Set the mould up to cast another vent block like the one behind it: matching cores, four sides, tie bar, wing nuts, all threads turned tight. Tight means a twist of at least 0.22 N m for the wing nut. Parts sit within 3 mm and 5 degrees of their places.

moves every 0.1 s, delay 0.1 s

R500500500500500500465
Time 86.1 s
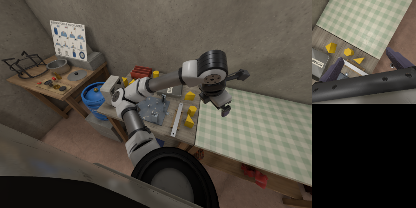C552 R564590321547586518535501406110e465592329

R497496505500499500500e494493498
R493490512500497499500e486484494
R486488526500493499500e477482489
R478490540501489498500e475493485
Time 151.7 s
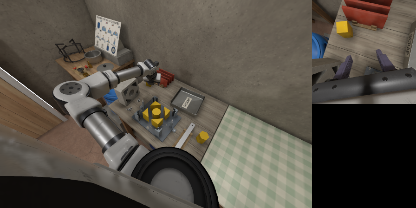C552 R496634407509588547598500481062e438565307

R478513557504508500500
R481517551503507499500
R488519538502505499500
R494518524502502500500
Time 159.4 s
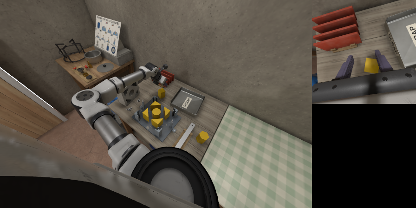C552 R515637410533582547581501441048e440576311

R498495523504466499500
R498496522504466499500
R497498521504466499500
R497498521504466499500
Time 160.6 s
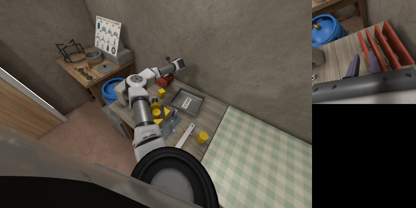C552 R512637435452571551573501568023e482580337

R496508505501492500500
hold
R499500500
hold
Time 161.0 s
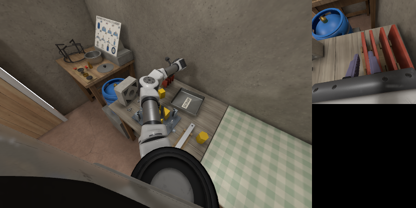C552 R510640438444570545563500578023e492583339

hold
R498510502500500501500
R495519504
R494523505
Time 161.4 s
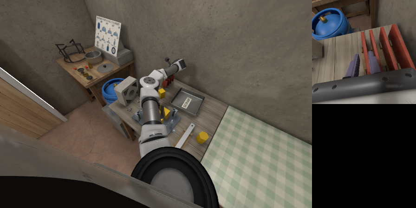C552 R510643438444569545563501578023e492584339

R494519505
R495517504
R495515504
R497511503
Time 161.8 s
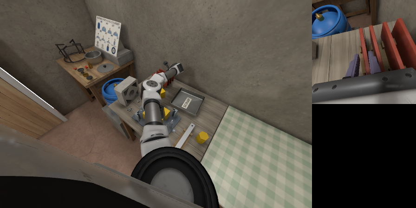C552 R507650440444569545563501578023e494588339

R499504501500500500477
R499500499
R498499498
R498499498
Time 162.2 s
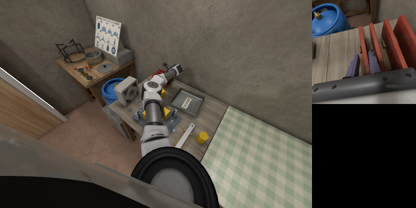C552 R507652441444569545563501578022e495590338

R499499498
hold
hold
R499500500
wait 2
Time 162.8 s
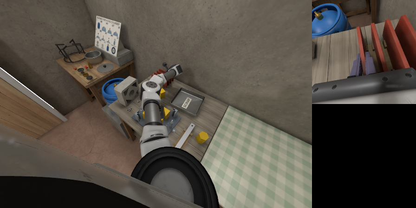C552 R506652440444569545563501578009e494589338

hold
R500489500
R501479499
R505469493500500499500
R512469484499500498500
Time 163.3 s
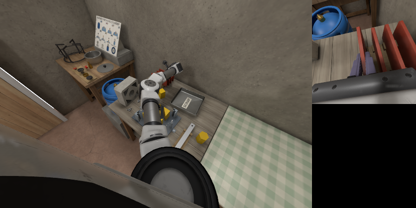C552 R506647440444569545563501578009e492587338

R520470468499500496500
R525476453498500496500
R524480441498499497500
R519484436498499498500
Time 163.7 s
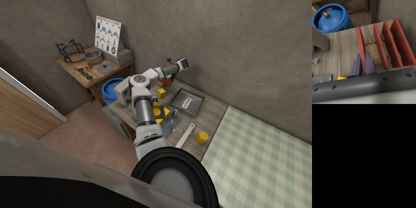C552 R513637428447572544563498578009e483580337

R513487432499500499500
R507489431e472476488
R502491431500501502500e480456488
R496494431e485450487
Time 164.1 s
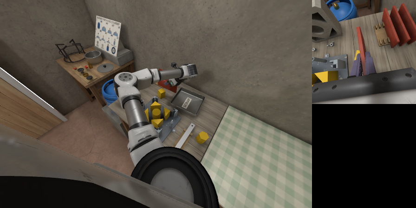C552 R519630398449574544563497577009e470574332

R492498433500501503500e488461487
R489503439500501503500e489468487
R490508453500500503500e494481492
R492510469500500502500
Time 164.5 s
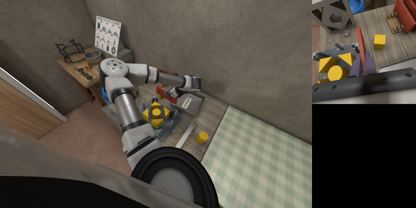C552 R516630373447571546565499576009e464557327

R497508485
R499505495
R500501499
hold
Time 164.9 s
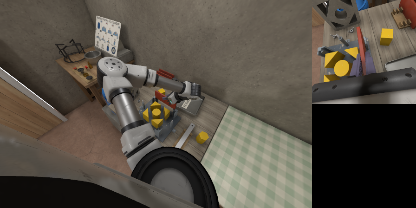C552 R514633367446570546565500576009e463556326

hold
R500501500
R500503501500499501500
R500505501
R500507500
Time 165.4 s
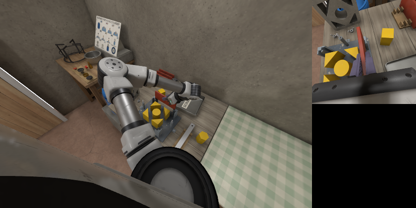C552 R514633367445570546565500576009e464556326

R500508500
R500510500
R500513500
R500517500
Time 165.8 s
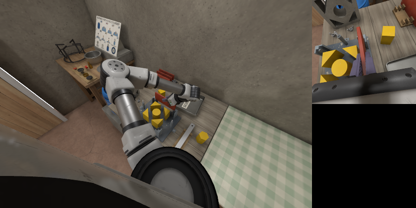C552 R514637367445570546564501576009e465558327

R500520500
R500521500
R500522500
R500520500
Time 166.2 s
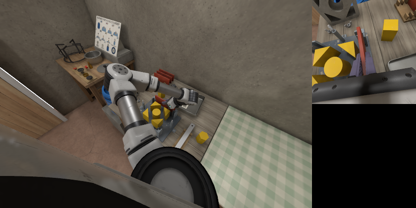C552 R514645367445570546565500576009e466563329

R500516500
R500510500
R500507500
R500505500
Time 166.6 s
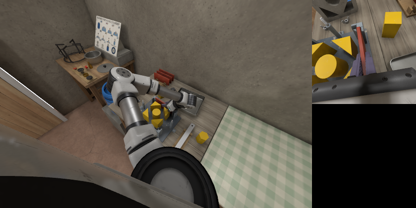C552 R514651367445570546565501576009e467567330

hold
hold
R500501500500500500510
R500501500500500500505
hold
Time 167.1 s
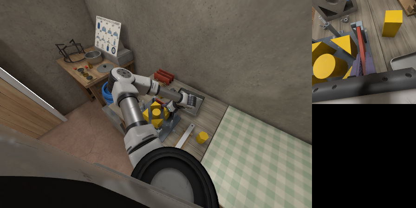C552 R514652367445570546565500576010e467568330

hold
hold
hold
hold
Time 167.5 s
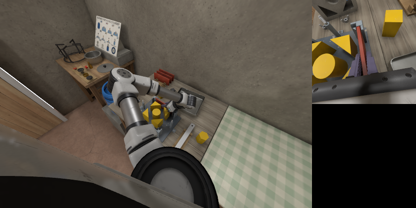C552 R514652367445570546565500576014e467568330

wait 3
R500490500
R500478500
R500463500
R500457499
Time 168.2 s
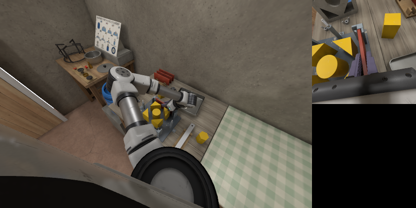C552 R514648367445570546565500576014e466565330

R500459499
R500469500
R500483501
R500494500
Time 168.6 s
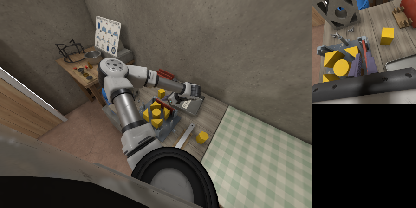C552 R514633367445570546565500576014e464556327

hold
hold
hold
B500502505
B501505519
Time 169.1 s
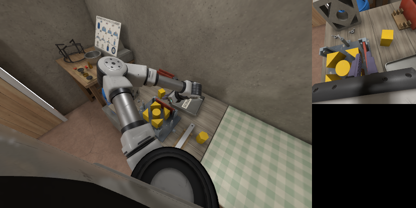C552 R514631367445570546564500576014e464555326

B503510536
B504513548
B505513548
B503510536
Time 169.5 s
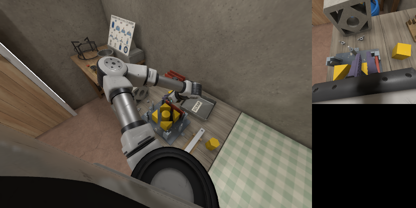C552 R514631367445570546564501577014e467555326

hold
hold
hold
hold
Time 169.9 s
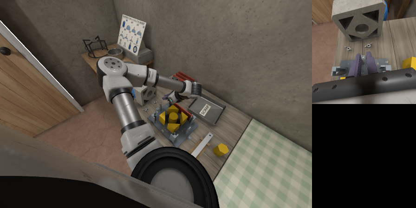C552 R514631367445570546564500576014e463555326

hold
hold
hold
R504492505500500500511
R510485513500501500500
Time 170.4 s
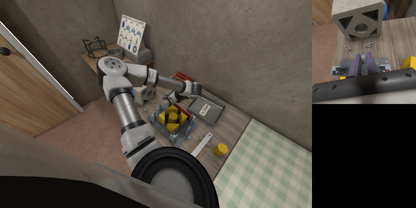C552 R514631367445570546564500576014e464555326

R521482526501502501500
R530485537502502502500
R536490546502502502500
R538494550502503502500
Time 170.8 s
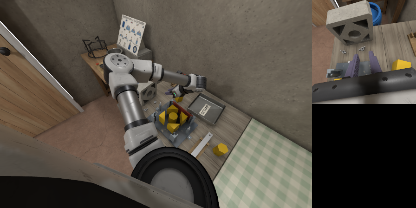C552 R522625377445569548566500575025e471554329

R538498552502503502500
R539501553502503502500
R538505554502503502500
R537508554503504501500
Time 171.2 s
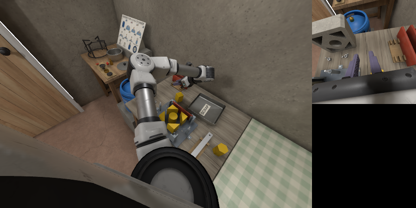C552 R537624397444566551568501573025e489557336

R535511554503504502500
R533515553503504502500
R528521551
R522525546502503501500
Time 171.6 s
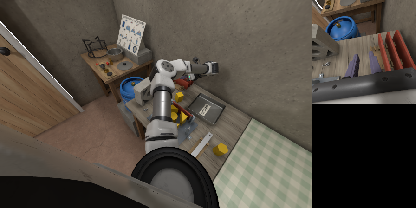C552 R551628419445563555571501570025e510567339

R512525533502502501500
R504522521
R498514510
R498506504501501500500
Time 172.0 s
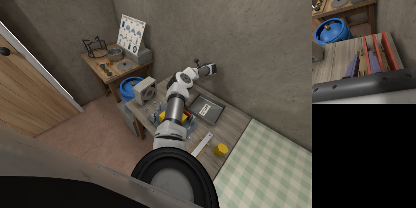C552 R557637432445561557572501569025e527579337

hold
hold
hold
R498508503
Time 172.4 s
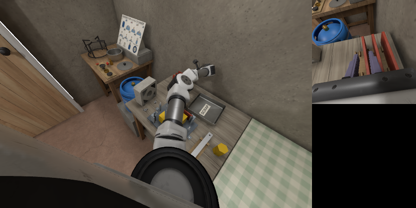C552 R557638434445560558573501568025e527580337

R496517505
R494524507
R494523508500501499500
R494519507
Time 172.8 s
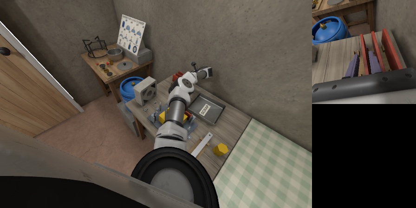C552 R555645436445560558573501568025e529584337

R494514505
R497508502
hold
hold
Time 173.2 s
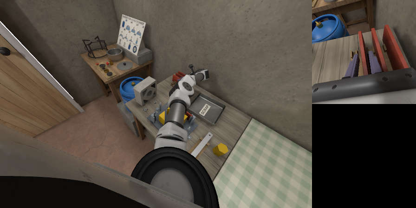C552 R553650437446561559574500568025e530588336

R500500500500500500475
hold
hold
hold
hold
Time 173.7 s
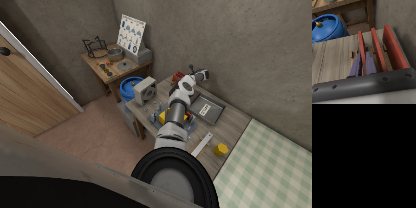C552 R553650437446561559574500568010e530588336

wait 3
R500491500
R500480500
R498468497498502499500
R497464492496505497500
